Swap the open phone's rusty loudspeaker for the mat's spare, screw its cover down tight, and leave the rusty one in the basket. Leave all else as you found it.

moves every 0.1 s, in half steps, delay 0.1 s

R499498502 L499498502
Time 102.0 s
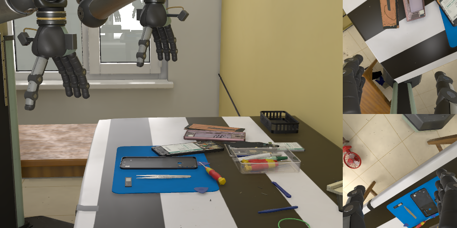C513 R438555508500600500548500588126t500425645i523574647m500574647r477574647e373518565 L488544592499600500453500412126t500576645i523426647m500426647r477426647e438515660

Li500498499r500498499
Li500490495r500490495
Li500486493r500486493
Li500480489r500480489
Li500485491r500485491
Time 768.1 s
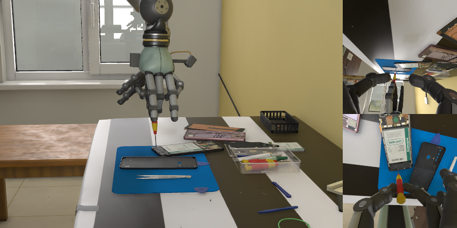C513 R490568531497600491521492403005t500488644i523578645m500511646r477578645e511462476 L492571578503571429600500504029t500524629i523398629m500477631r477397629e438466653

R500504500500618500500e506514476
R501504498501618498500
R501502498501616498500e507526459
R499504497503618499500
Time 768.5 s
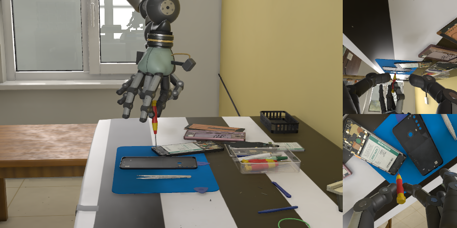C513 R490567532491600497439492421005t500488644i523578645m500511646r477578645e512465470 L492571579503571429600500504029t500524629i523398629m500477631r477397629e438466653

R499504497501618498500e504520465
R500504496500616500500e504508471
R500504496500616500500
R499504497502616501500
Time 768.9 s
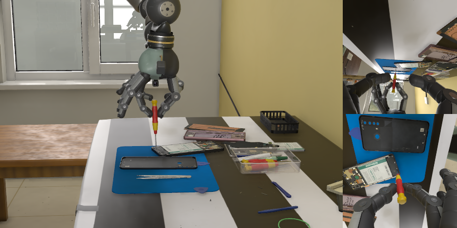C513 R490567532492600505400492496005t500488644i523578645m500511646r477578645e513469463 L492571579503571429600500504029t500524629i523398629m500477631r477397629e438466653

R498504495503618499500
R499504493501616498500e495530487
R497504497500614500500e497512501
R499504497500612500500e500498511
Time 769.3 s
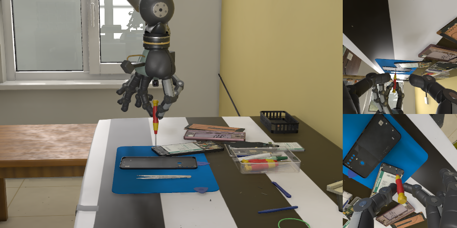C513 R491567531499599510432492573005t500488644i523578645m500511646r477578645e513476458 L492571578503571429600500504029t500524629i523398629m500477631r477397629e438465653

R499504497500612500500
R497504497503608499500e498496519
R498504495503606499500e501476529
R498500495501580498500e503466529
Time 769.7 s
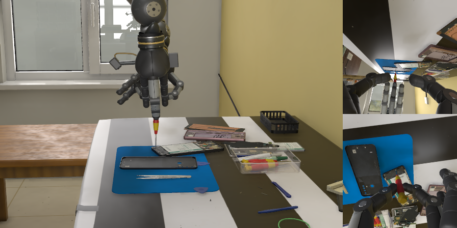C513 R491567531507599508506491599005t500488644i523578645m500511646r477578645e512475461 L492571579503571429600500504029t500524629i523398629m500477631r477397629e438466653

R497494497500538500500e502468520
R499492497500480500500e505456509
R501490498499424502500e505454498
R501492498499396502500e504464491
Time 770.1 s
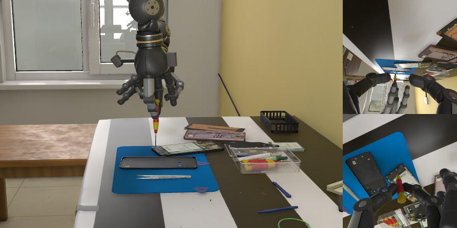C513 R491566531506600508506492600006t500488644i523578645m500511646r477578645e513464465 L492571579503571429600500504029t500524629i523398629m500477631r477397629e438466653

R498496499499392502500e504484485
R498498499500392500500
R497498501500388500500
R497498501499384502500
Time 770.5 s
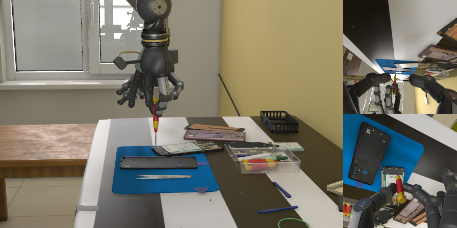C513 R491566531500600510439492579006t500488644i523578645m500511646r477578645e514462463 L492571579503571429600500504029t500524629i523398629m500477631r477397629e438466653

R496500500499384502500e497464523
R497498501500386500500
R498498499500386500500
R498498499499384502500
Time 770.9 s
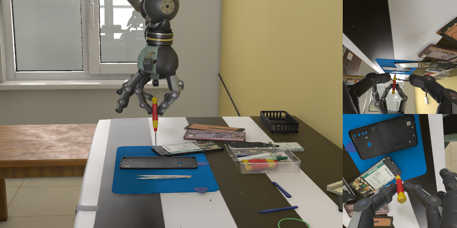C513 R490566532492600505401492494006t500488644i523578645m500511646r477578645e513453469 L492571579503571429600500504029t500524629i523398629m500477631r477397629e438465653

R499496497499384502500e484460548
R497498497500384500500e486472542
R496498498500384500500e492498529
R497500497500386500500e492514525
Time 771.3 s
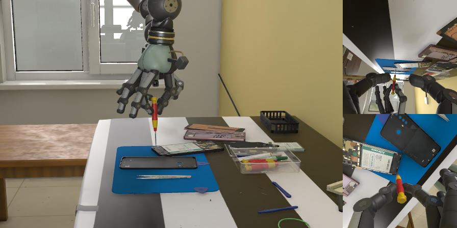C513 R490566532490599498432492427006t500488644i523578645m500511646r477578645e511447475 L492571579503571429600500504029t500524629i523398629m500477631r477397629e438465653

R495500496497384501500e495516522
R497496497498384499500e492512523
R496498498500384500500e495508517
R497500497499384502500e499514508
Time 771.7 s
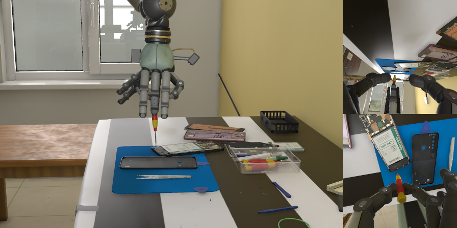C513 R490566531496599491511491401006t500488644i523578645m500511646r477578645e509449480 L492571579503571429600500504029t500524629i523398629m500477631r477397629e438465653

R500498496499384502500e499506506
R498500495500384500500e499512502 Le503502499
R500498496500384500500e502512496
R499498497498384499500e502512494
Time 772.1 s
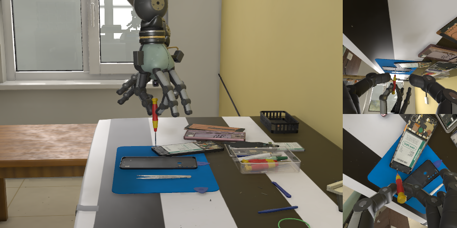C513 R490566531504600491583492445006t500488644i523578645m500511646r477578645e509452481 L492571578503571429600500504029t500524629i523398629m500477631r477397629e439465653

R501498498498384499500
R497500497499406502500
R499498497500452500500
R499498497
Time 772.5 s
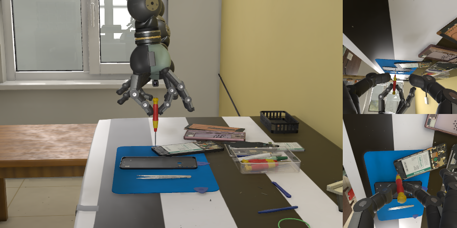C513 R490566530510599496598491516006t500488644i523578645m500511646r477578645e509450480 L492571579503571429600500504029t500524629i523398629m500477631r477397629e438466653

hold
hold
R499504497
R500508496
R500510496
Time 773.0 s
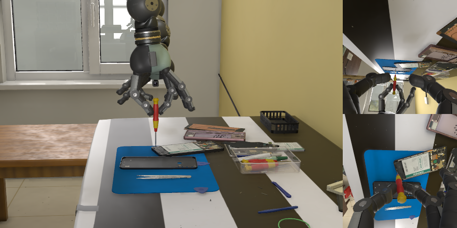C513 R490566530510599496598491518006t500488644i523578645m500511646r477578645e509450480 L492571579503571429600500504029t500524629i523398629m500477631r477397629e438466653

R499508497
R499504497
hold
hold
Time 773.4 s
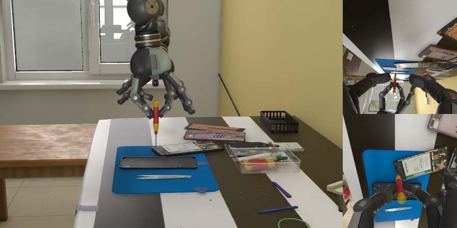C513 R490567530510599496598491518005t500488644i523578645m500511646r477578645e509451480 L492571579503571429600500504029t500524629i523398629m500477631r477397629e438466653

hold
R496504498500548500500
R494504498502596501500
R496504500502614501500
R496504500500616500500
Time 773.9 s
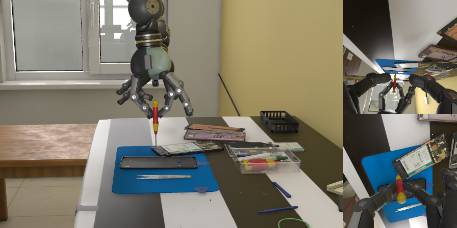C513 R490568530507600493596492473005t500488644i523578645m500511646r477578645e510456479 L492571579503571429600500504029t500524629i523398629m500477631r477397629e438466653

R496504500501616498500
R496504500501616498500e503528488
R498504499500616500500e503514488
R497504501500616500500
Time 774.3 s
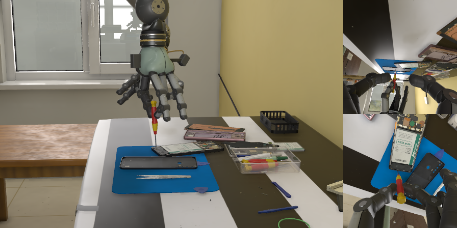C513 R490568531500599490552491415005t500488644i523578645m500511646r477578645e510461477 L492571579503571429600500504029t500524629i523398629m500477631r477397629e438466653

R498504499501616498500e505512478
R498504499501616498500
R500504500501614498500e506520470
R500504500502616501500e507512468
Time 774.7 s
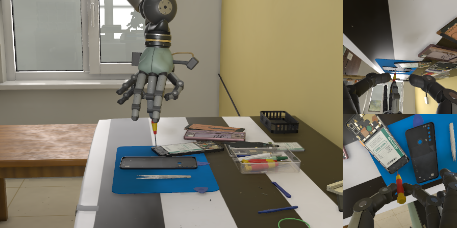C513 R490568531493600493469491405005t500488644i523578645m500511646r477578645e512464472 L492571578503571429600500504029t500524629i523398629m500477631r477397629e439465653

R499504497502616501500
R499504497500616500500
R499504497500616500500e502532466
R499504497501618498500
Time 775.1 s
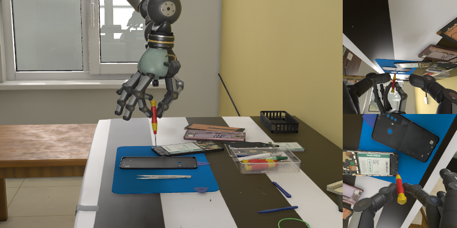C513 R490568532490599502408491461005t500488644i523578645m500511646r477578645e513468465 L492571579503571429600500504029t500524629i523398629m500477631r477397629e438466653

R500504496501618498500e501514478
R500504496500616500500
R500504496500614500500e497522486
R497504497502616501500
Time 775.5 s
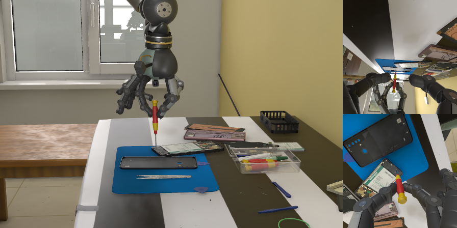C513 R491567532495600509411492545005t500488644i523578645m500511646r477578645e513472459 L492571579503571429600500504029t500524629i523398629m500477631r477397629e438466653

R497504497503616499500e496520500
R498504495501612498500e500496515
R500504496500610500500e499492523
R497502497500606500500e499492523
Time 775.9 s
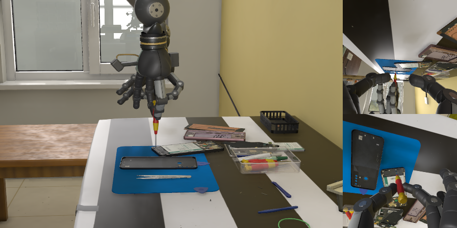C513 R491568531504599510475491596005t500488644i523578645m500511646r477578645e513475459 L492571578503571429600500504029t500524629i523398629m500477631r477397629e438466653

R497498497501574498500e500486520
R497494497e503476512
R499492497500470500500e507458505
R500490500499418502500e508458492
